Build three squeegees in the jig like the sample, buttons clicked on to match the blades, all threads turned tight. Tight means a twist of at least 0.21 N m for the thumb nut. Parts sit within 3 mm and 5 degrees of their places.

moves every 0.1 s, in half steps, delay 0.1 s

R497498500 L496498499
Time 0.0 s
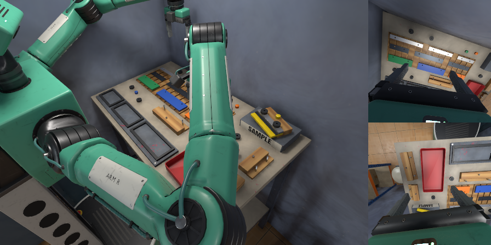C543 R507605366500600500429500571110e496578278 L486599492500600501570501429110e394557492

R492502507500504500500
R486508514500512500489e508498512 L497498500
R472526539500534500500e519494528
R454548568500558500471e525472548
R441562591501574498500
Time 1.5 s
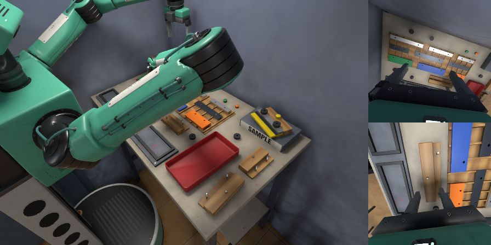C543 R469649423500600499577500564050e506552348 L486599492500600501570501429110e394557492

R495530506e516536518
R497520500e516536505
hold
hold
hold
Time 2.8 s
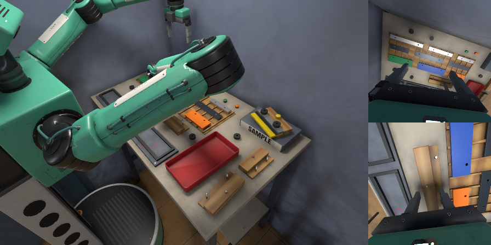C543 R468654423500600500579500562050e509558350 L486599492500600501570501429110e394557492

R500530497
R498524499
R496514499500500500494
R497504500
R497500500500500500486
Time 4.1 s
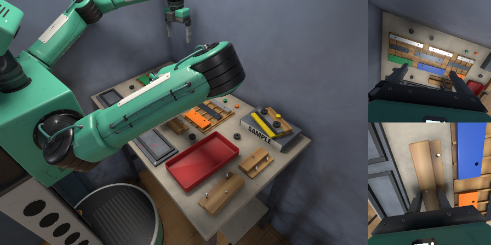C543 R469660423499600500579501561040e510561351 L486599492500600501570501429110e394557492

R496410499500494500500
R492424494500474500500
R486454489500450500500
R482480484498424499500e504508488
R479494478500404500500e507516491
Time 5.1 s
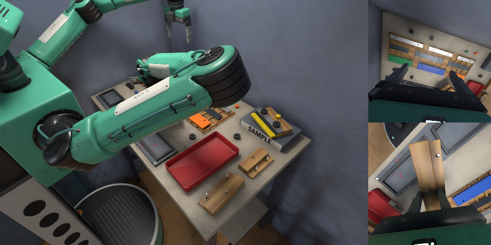C543 R461643415500600500465500594040e511561341 L486599492500600501570501429110e394557492

R477498477500392500500e508520493
R476498476500394500500e505516494
R476498476498394499500
R476496476498392499500
R475498477499394502500e508520496
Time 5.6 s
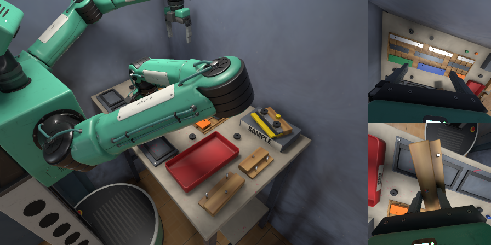C543 R456644409500600500404500529040e513565339 L486599492500600501570501429110e394557492

R477498477499398502500e504512495
R479502481500408500500e504512498
R483520486500440500500
R489540491498470499500
R495542496498484499500
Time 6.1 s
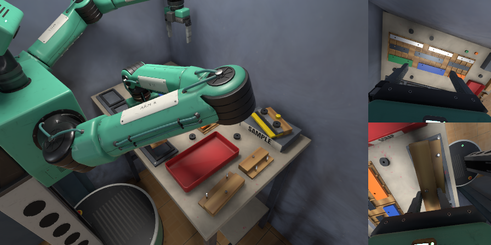C543 R451647403499600500416499445040e515571340 L486599492500600501570501429110e394557492

R498532499500488500500
R498516499
R496502499
hold
hold
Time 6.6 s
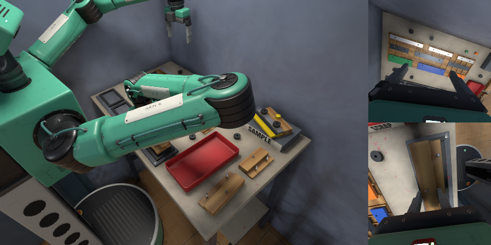C543 R451653403499600500420499440040e516574341 L486599492500600501570501429110e394557492

hold
hold
hold
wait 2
R496502499496498505500
R496508499495498509500
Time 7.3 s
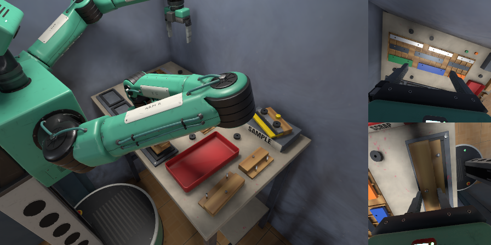C543 R451653403498600499421498439040e516574341 L486599492500600501570501429110e394557492

R498510499495500509500
R500508500495500509500
R501504498e509534489
R504502498e512552484
R503504500501500498500e508542493
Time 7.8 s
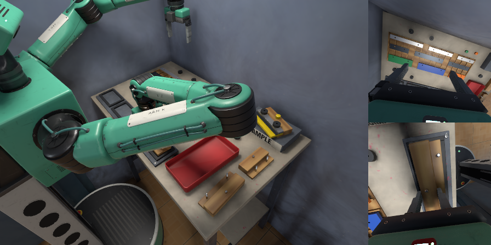C543 R451656402492600496421491439040e517579339 L486599492500600501570501429110e394557492

R501508498502500494500
R498512499504500488500
R498512499504500485500
R498506499503500490500
R498502499
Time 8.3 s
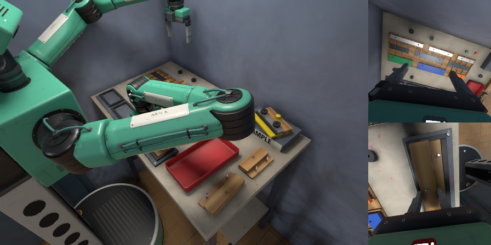C543 R451658402500600499421499439040e518584342 L486599492500600501570501429110e394557492

hold
hold
R497498500500500500500
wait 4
R498498499
R498500499500500497510
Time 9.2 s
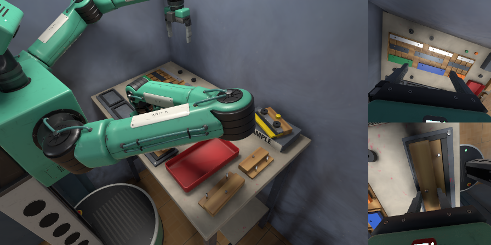C543 R451659402499600500421499439040e518584341 L486599492500600501570501429110e394557492

R498500499500500497509
hold
R497488500498504499500
R497472500498506499500
R504452495500512500500
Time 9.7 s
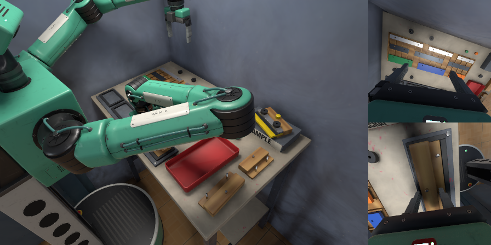C543 R451656402501600499419500441049e518583342 L486599492500600501570501429110e394557492

R510440490500520500500
R527454478500546500500e494480439
R546478465501578498500e494496414
R556494455501598498500e492512397
R560498453500606500500e486520399
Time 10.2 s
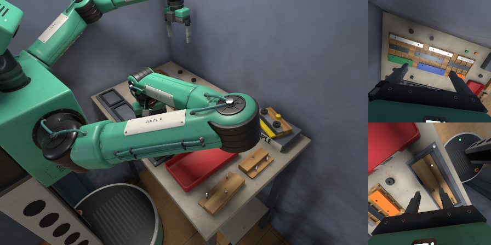C543 R461647395500600500400500492049e516580322 L486599492500600501570501429110e394557492

R560498453500608500500e480520400
R557498454501608498500
R556498452500608497500
R557498451500608497500
R557498448501608498500
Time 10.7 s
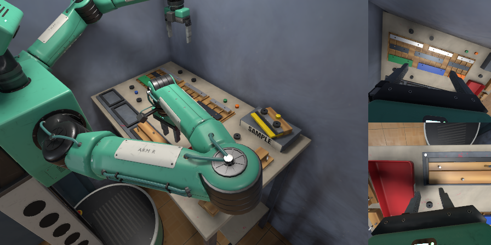C543 R476647384500600499434500575049e511585300 L486599492500600501570501429110e394557492

R554498445500608500500e460526422
R551498446500608500500
R549498447500608497500
R548498443500608497500
R547498440500608500500
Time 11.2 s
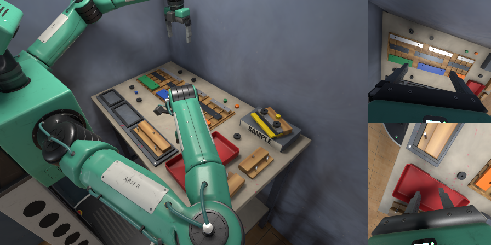C543 R491647369500600500530500595049e500595279 L486599492500600501570501429110e394557492

R546498439500608500500
R544498438498608499500
R544496438500608497500
R541498438500608497500e456532465
R540498437498608499500e459536468
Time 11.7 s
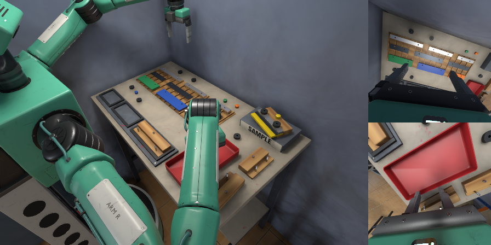C543 R504647352500600500597500524049e486603263 L486599492500600501570501429110e394557492

R541498436500608500500
R537498437500602500500
R533498442498594499500
R524506457498570499500
R513518474498540499500
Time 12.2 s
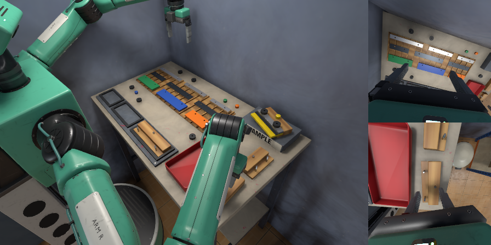C543 R515647336499600500576501435049e475611255 L486599492500600501570501429110e394557492

R505524491498516499500e494508495
R500524497
R497516500
R497504500501500498500
R497498500
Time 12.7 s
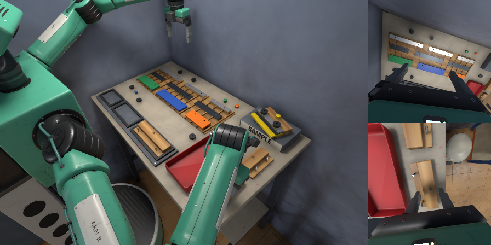C543 R517653334499600500568500426049e472612254 L486599492500600501570501429110e394557492

hold
hold
R497510500
R498524503
R496530502
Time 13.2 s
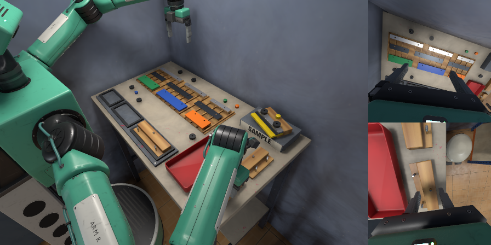C543 R517655334500600500568500426049e472612253 L486599492500600501570501429110e394557492

R496532502
R497526500
R497514500500500500496
R497506500
R497500500500500500486
